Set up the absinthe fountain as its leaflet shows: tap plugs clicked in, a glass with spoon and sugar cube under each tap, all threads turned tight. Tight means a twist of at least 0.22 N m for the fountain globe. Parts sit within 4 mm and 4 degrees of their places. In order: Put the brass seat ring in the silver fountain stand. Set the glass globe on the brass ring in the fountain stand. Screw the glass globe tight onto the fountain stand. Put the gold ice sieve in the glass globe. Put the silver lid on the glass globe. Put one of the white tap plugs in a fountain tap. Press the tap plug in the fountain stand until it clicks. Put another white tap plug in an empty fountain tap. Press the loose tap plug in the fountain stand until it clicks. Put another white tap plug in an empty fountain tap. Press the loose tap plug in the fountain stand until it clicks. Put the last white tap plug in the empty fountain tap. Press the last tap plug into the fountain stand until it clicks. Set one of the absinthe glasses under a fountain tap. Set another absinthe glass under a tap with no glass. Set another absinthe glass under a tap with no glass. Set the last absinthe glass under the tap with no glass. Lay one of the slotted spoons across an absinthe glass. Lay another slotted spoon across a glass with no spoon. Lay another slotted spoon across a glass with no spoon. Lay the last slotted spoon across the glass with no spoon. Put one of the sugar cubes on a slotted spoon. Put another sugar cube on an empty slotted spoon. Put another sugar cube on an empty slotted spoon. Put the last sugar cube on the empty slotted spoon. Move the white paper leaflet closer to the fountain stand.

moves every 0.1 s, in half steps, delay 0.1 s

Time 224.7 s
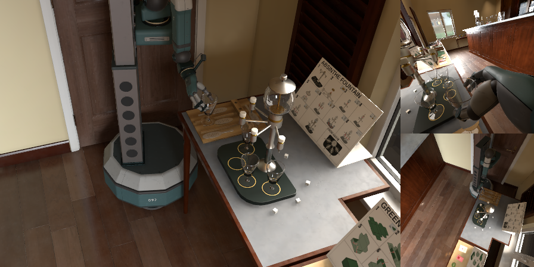C542 R517799632572564473464500407054t515510624i524581625m506578625e483680684

hold
R498498500500500500500
R500498500
hold
R502500498
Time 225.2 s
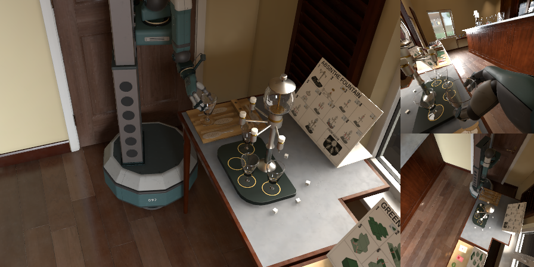C542 R517799632571564473464500407054t515510624i524581625m506578625e482680684

R510504486
R520510473500498500500
R532518457
R544524441500496500500
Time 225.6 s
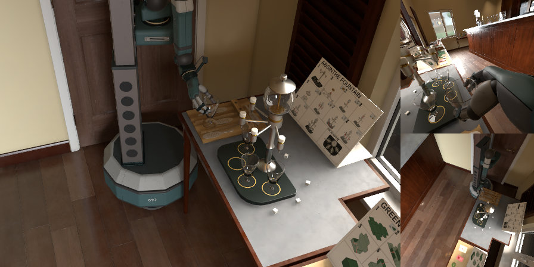C542 R520801627572564474465500406054t515510624i524581625m506578625e483682683

R553530425
R560534414500496500500
R563536410500496500500
R563534410498496500500
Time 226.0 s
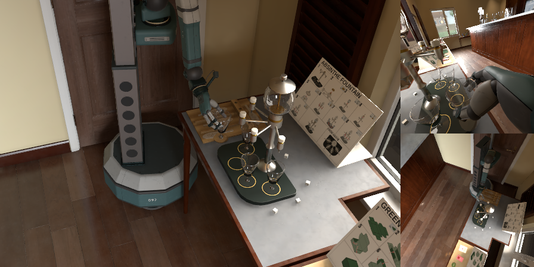C542 R533808611573564476468501405054t515510624i524581625m506578625e488691678

R556530417
R547526426500498500500
R538522442
R526516458
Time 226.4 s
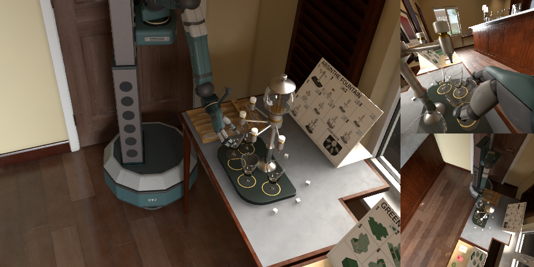C542 R545815594573565477470500405054t515510624i524581625m506578625e493705672

R513506478
R503500493498500500500
R498498498
hold
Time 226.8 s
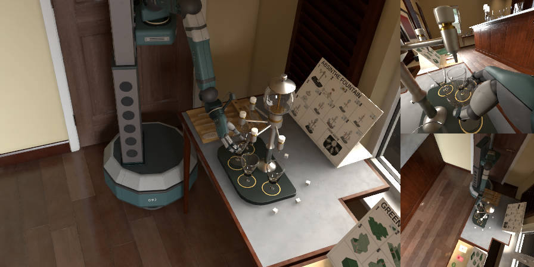C542 R548816590573564477471500404054t515510624i524581625m506578625e494710671

hold
hold
R498502498
R497508496
R499512496
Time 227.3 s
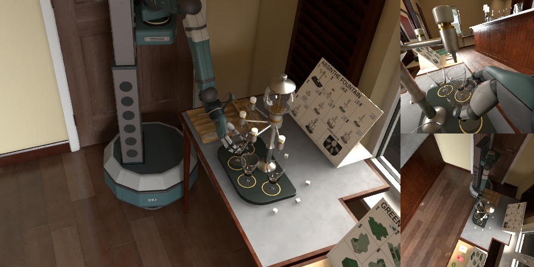C542 R548817589573564477470500405054t515510624i524581625m506578625e494710670

R500512500
R498510502
R498508500
R500506500
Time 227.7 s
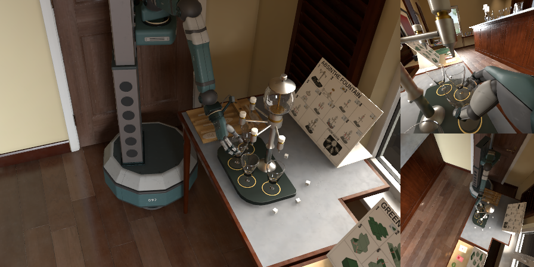C542 R548819589573565477470500405054t515510624i524581625m506578625e495713670

R500504500
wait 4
R500502502
hold
hold
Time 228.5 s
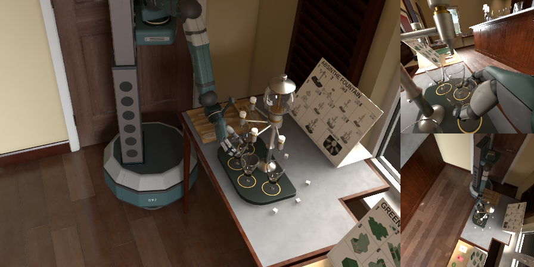C542 R548820589573564477470500405054t515510624i524581625m506578625e495714669

hold
Rt500507500i499496500m500497499
Rt499500500i499500500m500499500
Rt500498500i500502500m500502500
Rt500496500i500504500m500504500
Rt500490500i501510500m500513500
Rt500490500i500511500m500514500
Rt500494500
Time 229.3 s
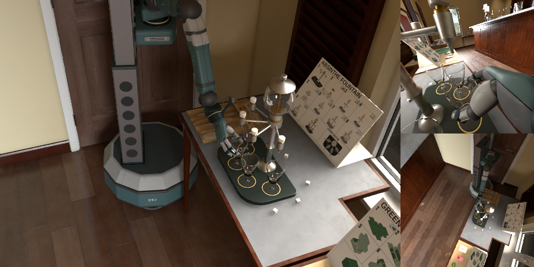C542 R548821589573564477470500405070t515503624i524589626m506587625e495714669

Ri500503500
hold
Rm501500500
R494496501
R484486504500502500500
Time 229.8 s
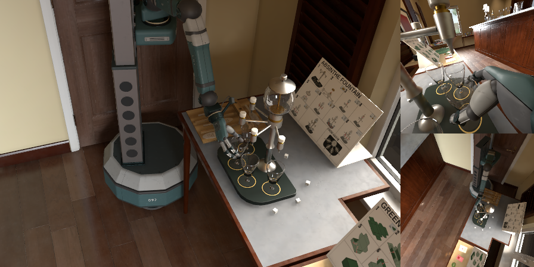C542 R548821589573564477470500405080t515499624i524594626m506594625e495714669

R475476510
R468470513500504500500
R466470513500504500500
R469472511500504500500
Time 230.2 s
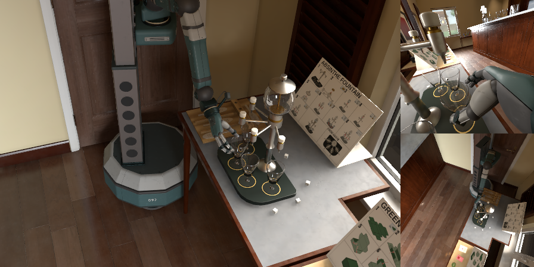C542 R542815591572564475468500405080t515499624i524594626m507594625e492708670

R479480507
R490490503
hold
hold
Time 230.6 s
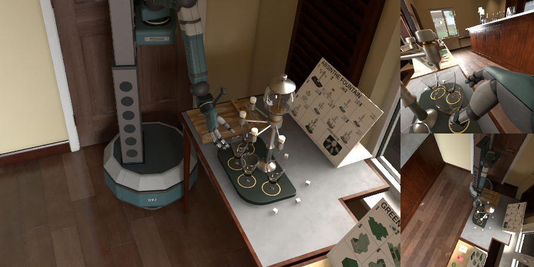C542 R538812592572565474466499406080t515499624i524594626m507594625e490703671

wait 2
Ri499501500m500499500
Rt500497500i497504500m499488499
Rt500493500i494508499m498462482
Rt500490499i493509498m499455463
Rt500492499i494507498m500467456
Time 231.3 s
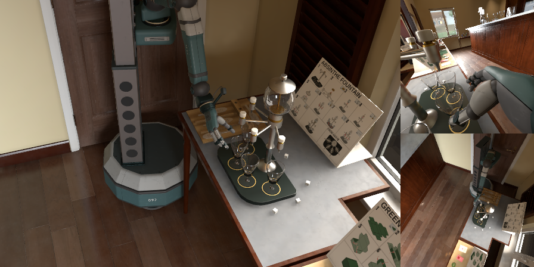C542 R538812592572565474466499406074t515494624i520600625m505567616e490703671

Rm501486471
hold
Rm501498493
hold
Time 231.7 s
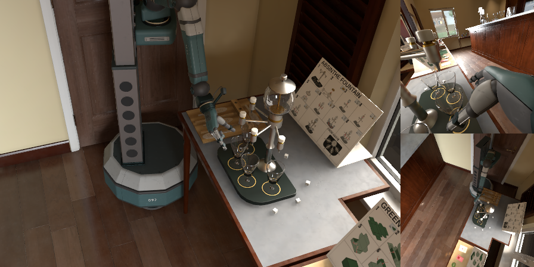C542 R538812592572565474466499406072t515488623i515606623m506544579e490703671

hold
Rm500500499
hold
R499502506500500502500t500510501i500484501
R497506519501498504500t500511501i500482498
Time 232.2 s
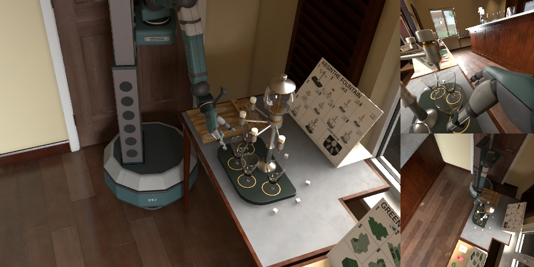C542 R538812592572565474466499406071t515488623i515605624m506543574e490703671

R493512535501494506500t500513501i500484495
R492518552501492510500t500510496i501486483
R492522568500488514500t500511490i501489485
R492526584501484518500t501513483i500497492
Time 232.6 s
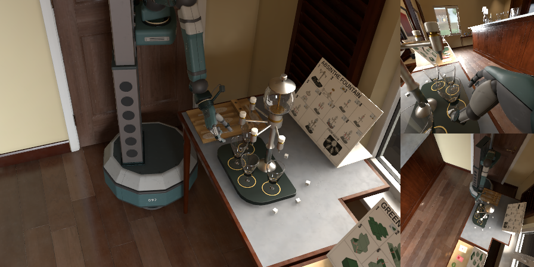C542 R536815601569569478471498404042t515505623i516580613m506543574e490701672

R494530592501482520500i500498498
R497532598501478522500t499503498i500498499
R504532594502474524500t500507503i502490496m500500498
R513526585500472524500t500502498i500499499m500501500
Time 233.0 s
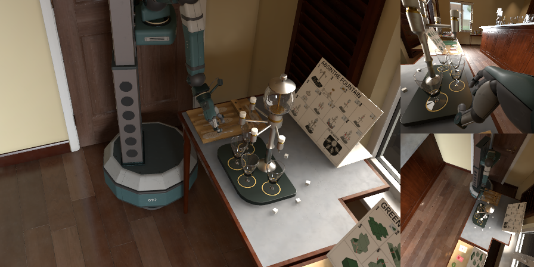C542 R533822622559579487486494401030t516515611i516576608m506543574e493699675

R524522579500468526500t501508495i501494498m500500499
R536520577501462530500t500497495i499504501m500500501
R546520580501458532500t500496500i500502501
R553522583499452533500t500497499i499505501
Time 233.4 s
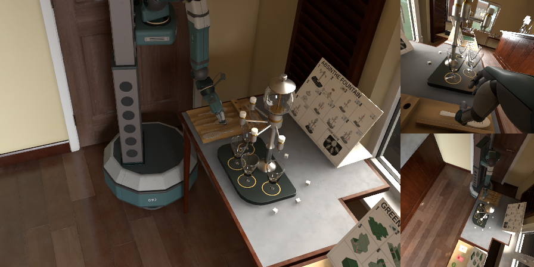C542 R538827640543591500514493401024t516519607i517573606m506544574e498697680

R551522585497450531500t500500499
R545520580498456527500
R535518568499464520500
R524516553498474514500
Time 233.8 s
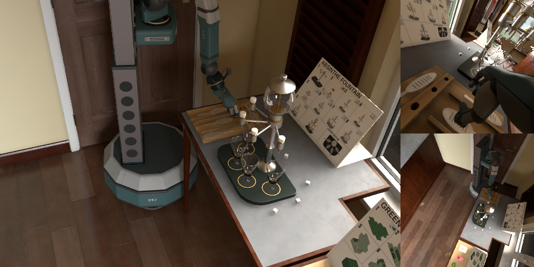C542 R546832657520598508547498412027t516518606i516576607m506544574e507696687

R516510538499482508500
R509504521501492504500
hold
hold
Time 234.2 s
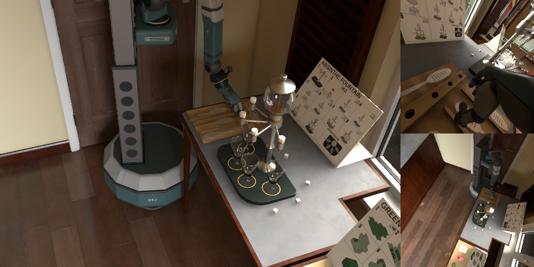C542 R549834664514599509557500418027t516518606i516576607m506544574e511696691

hold
R500500500
Rt503501503i503495503m499492499
Rt508517501i505492504
Rt509523501i505492504m499493500
Rt506524499i503492503m500497502
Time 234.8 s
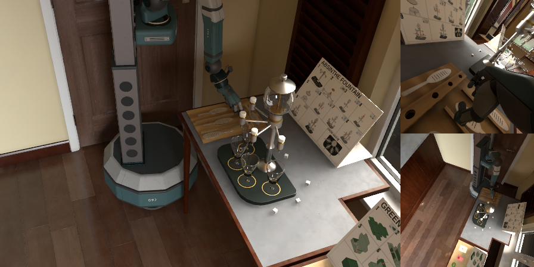C542 R549834664514599510557500418019t519521608i519572610m506538574e511696691

Rt503520498i501491502
Rt501512499i500491502
Rt499506502i500491502
Rt498501504i500491501
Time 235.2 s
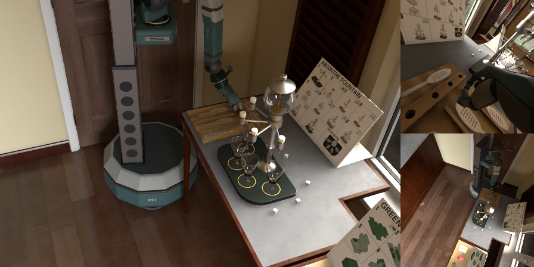C542 R549834664514599510557500418000t525548607i522562613m506535576e511696691

Rt498499506i499491501
Rt498498507i499491501
Rt498498507i499491500
Rt498498506i499491500
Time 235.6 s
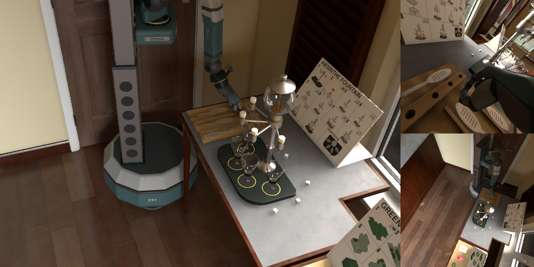C542 R549834664514599510557500418000t524546615i521556618m506535576e511696691

Rt498498504i499491499
Rt499498503i500493500
R500508500t499497503i500496501
R500518500t499497503i500498502
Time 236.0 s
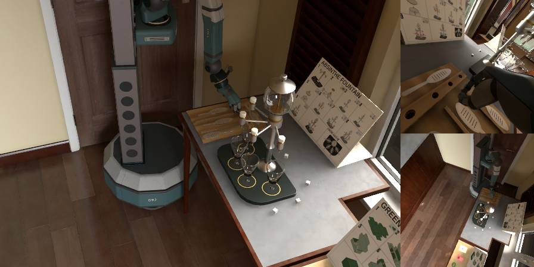C542 R549834664514599510557500418000t523542621i521553622m506535576e511696691

R500526500t499496503i500501502
R502530500i500503502
R500526500
R500520500
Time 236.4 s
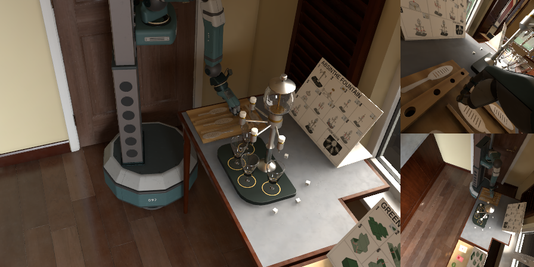C542 R549840664514599510557500418000t522537625i521554624m506535576e513701689

R500516500
R500512500
R500508500
R500506500
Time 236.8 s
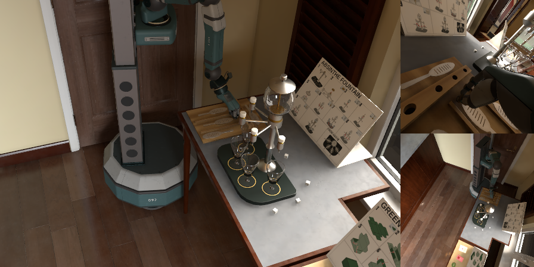C542 R549843664514599510557500418000t522537625i521555625m506535576e514705688

hold
Rt499500499
Rt499500499
Rt499501499
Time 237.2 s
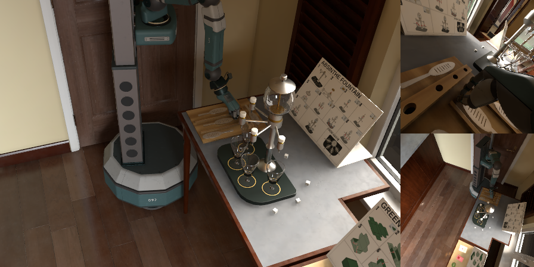C542 R549844664514599510557500418000t522537625i521555625m506535576e514705688

R498502498t499501499
R493502497501506496500t499501500
R487502496505514493500t498500500
R479502495505516493500t499499501i500501501
R474502492503514493500t501497502
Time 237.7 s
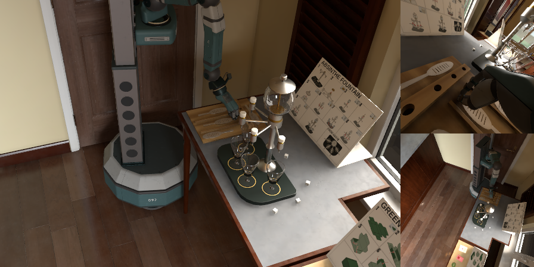C542 R548844663517598510552500415000t521538624i521555625m506535576e514706687

R470502490500508498500t501496502
R466502489499504504500
R466502489499500506500t501497501
R470502488497500507500i499499499
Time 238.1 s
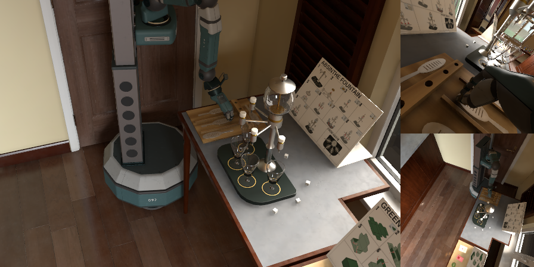C542 R542844661519598510546500411000t523536625i521556626m506535576e511706684

R476502491t500499500
R485502494t499501499i500500499
R491502495t498502498i501500498
Rt497504498i501499499
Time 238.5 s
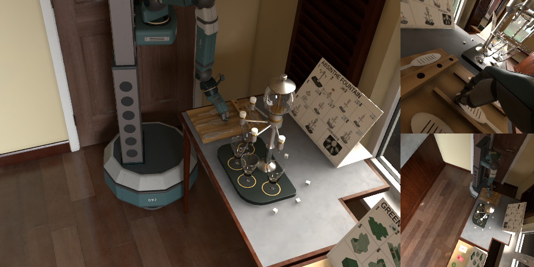C542 R537844660517598509546500411000t525535626i520556625m506535576e509705683

Rt497505497
Rt497506498i500497501
Rt498506499i499493500
Rt499507500i499491499
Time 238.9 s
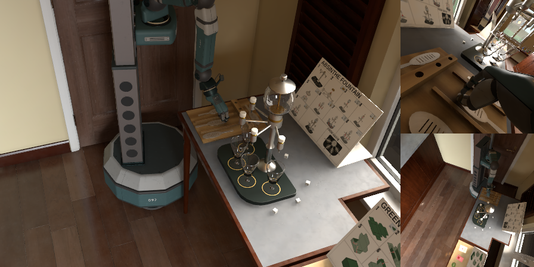C542 R537844659517598509546500411000t523537624i522557625m506535576e508705682

R498502498t500507500
R492502499500500502500t501507499i499493497
R485502496
R481502495499500504500
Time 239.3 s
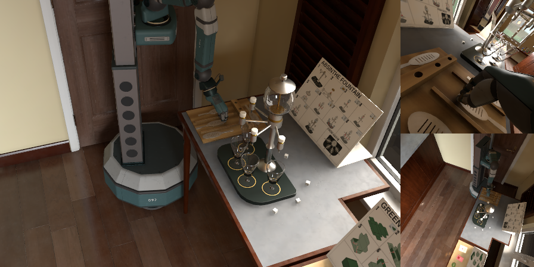C542 R536844659516598508546500411000t523537625i521554626m506535576e508705682

R476502491497498505500t497500499i500502499
R472502490497498505500t495499499i501504500
R472502490499500506500t493499498i501505500
R474500490499500504500t493498498i501503500
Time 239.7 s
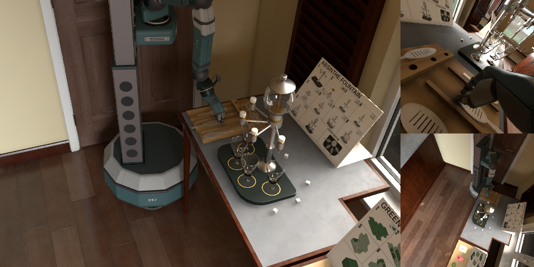C542 R531844657513599507546500411000t523538625i521556625m506535576e505705680

R479500493499500504500i500501500
R483502494t500499501i499497500
R489500496498500502500t504501502i499493500
R493500497i499491499
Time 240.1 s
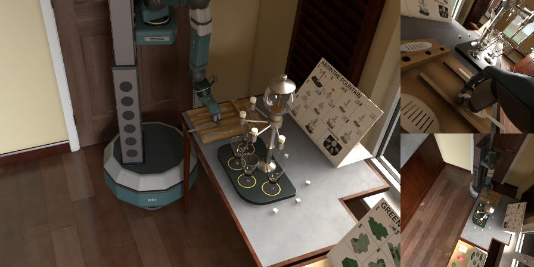C542 R527844656511599506546500411000t516536623i522558625m506535576e503704679

Rt506503501i499491498
Rt507504500
R498500500t507506499i499495497
R494502499t504507498i500502499
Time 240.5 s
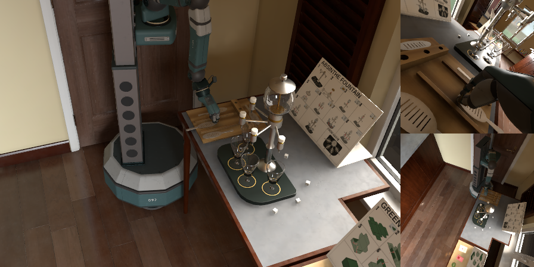C542 R526844655510599505546500411000t523536626i521552625m506535576e502704678

R487502494498502500500t499505498i501507501
R478502491498500502500t496500500
R476502489499500506500t494497500i502508502
R485502494t491493500i502509503
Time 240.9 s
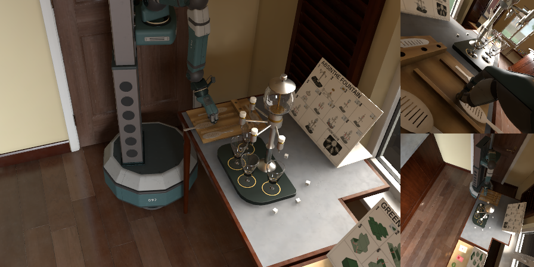C542 R523844654509599504546499411000t525540624i521554624m506535576e501704677

Rt491493500
R498504498t498497500i500504502
R500500500500500500500t503501500i499502501
Rt505503500i498496499
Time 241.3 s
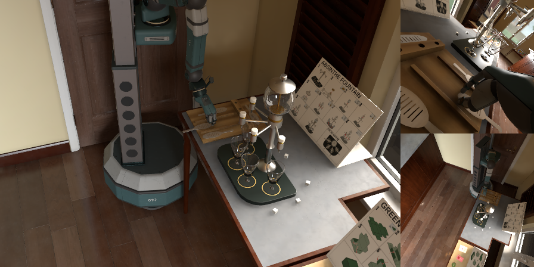C542 R522844653508600504546500411000t516534625i523560627m506535576e500704677

R500500500t503503500i498494498
Ri500496499
hold
Rt501501500
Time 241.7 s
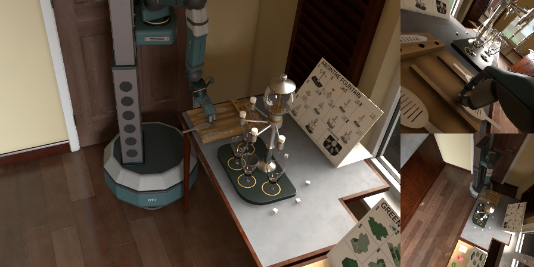C542 R522844654508600504546500411000t521536625i520556625m506535576e500703677

R491500495498500502500
R482502489499500504500
R485502492
R493502497
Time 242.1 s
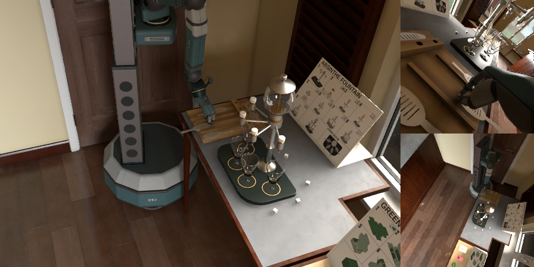C542 R520844652506600503546500411000t522537625i521555626m506535576e499703676

Rt499500500i500501499
R500500500i499501499
R493500497t498501500
R489502496498500502500t498501500
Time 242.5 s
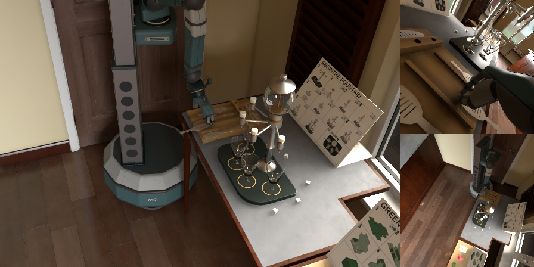C542 R519844652506600503546500411000t522537625i521556625m506535576e498703676

R491502497t498501500i500499501
R496502499t499500500i501499501
Rt501499500i501497501
Ri502497500
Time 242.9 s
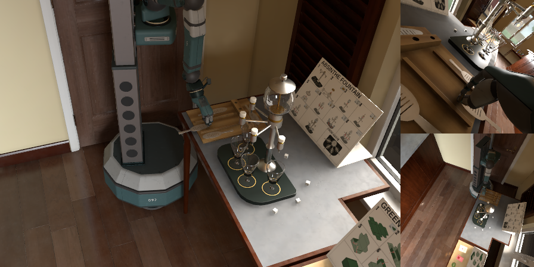C542 R517844651505600503546500411000t521537625i521556626m506535576e497703675

R500500500
Rt501500500
Ri499504500
Rt500501500i497509501
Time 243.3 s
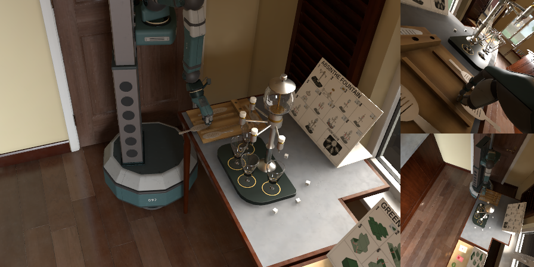C542 R517844651505600503546500411000t522537625i523554626m506535576e497703675

Ri497509500
Rt499500500i496508500
R500502500i500498499
Rt498500500i501494500
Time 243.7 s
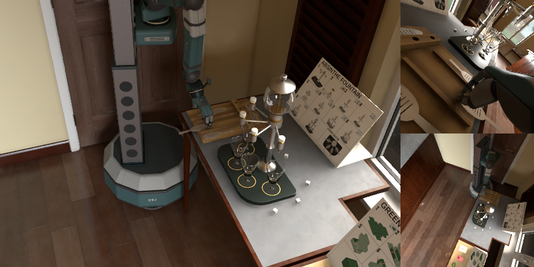C542 R517844651505600503546500411000t522537625i519563626m506535576e497703675

R507502503500498500500i503490499
R511500504500496500500
R509500503t499499500i501494499
Rt501499500i500499500
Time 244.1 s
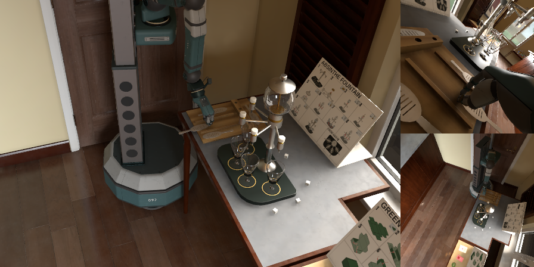C542 R519844652505600503548500412000t520537625i522554625m506535576e498703676

Rt502500500i500502500
hold
hold
R502482502
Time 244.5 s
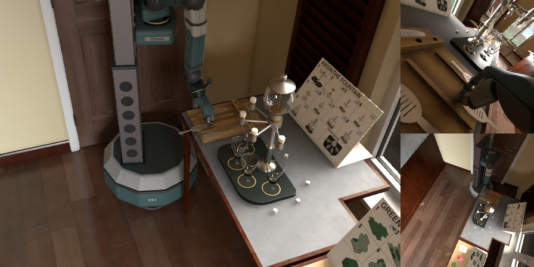C542 R519844652505600503548500412000t521537625i522555625m506535576e498703676

R503464504500498500500
R502458502
R500460500
R489474494500504500500
